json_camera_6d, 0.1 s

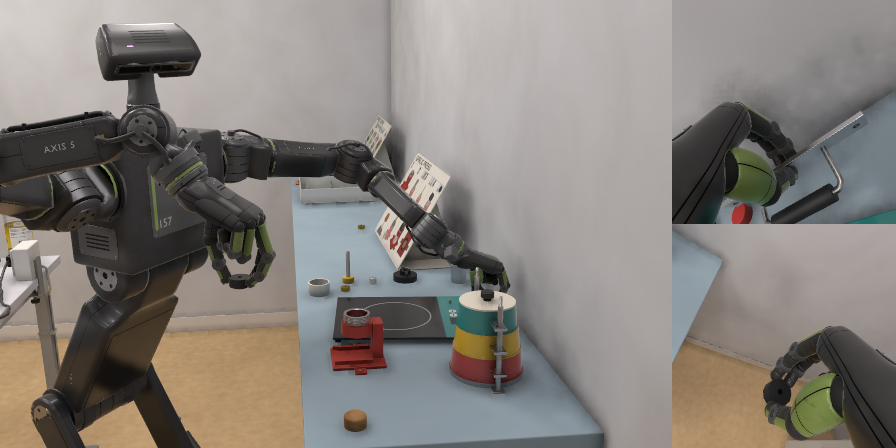R -129 68 973, 4 97 25, 98 1 -19, 21, tips 15 27 124, 24 63 126, 6 64 125, -11 43 56, -22 42 51. L 356 175 1639, 23 93 28, -97 25 -1, 0, tips 16 -41 123, 23 -55 124, 7 -55 124, -11 -42 56, -22 -42 51. Base. Camera 664, -3 -97 -26
{"right": {"position": [-0.129, 0.068, 0.973], "rotation": [0.187, -0.249, 0.950, 0.982, 0.013, -0.190], "gripper": 0.021, "thumb": [0.015, 0.027, 0.124], "index": [0.024, 0.063, 0.126], "middle": [0.006, 0.064, 0.125], "ring": [-0.011, 0.043, 0.056], "little": [-0.022, 0.042, 0.051]}, "left": {"position": [0.356, 0.175, 1.639], "rotation": [0.078, 0.272, -0.959, -0.969, 0.247, -0.009], "gripper": 0.000, "thumb": [0.016, -0.041, 0.123], "index": [0.023, -0.055, 0.124], "middle": [0.007, -0.055, 0.124], "ring": [-0.011, -0.042, 0.056], "little": [-0.022, -0.042, 0.051]}, "base": [0.000, 0.000, 0.000]}

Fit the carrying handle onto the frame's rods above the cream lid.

{"right": {"position": [-0.129, 0.068, 0.973], "rotation": [0.187, -0.249, 0.950, 0.982, 0.013, -0.190], "gripper": 0.007, "thumb": [0.017, 0.047, 0.118], "index": [0.022, 0.053, 0.122], "middle": [0.006, 0.055, 0.122], "ring": [-0.010, 0.042, 0.056], "little": [-0.022, 0.041, 0.051]}, "left": {"position": [0.344, 0.168, 1.639], "rotation": [0.079, 0.272, -0.959, -0.969, 0.246, -0.010], "gripper": 0.000, "thumb": [0.018, -0.063, 0.113], "index": [0.021, -0.044, 0.119], "middle": [0.006, -0.045, 0.119], "ring": [-0.011, -0.042, 0.056], "little": [-0.022, -0.042, 0.051]}, "base": [0.000, 0.000, 0.000]}
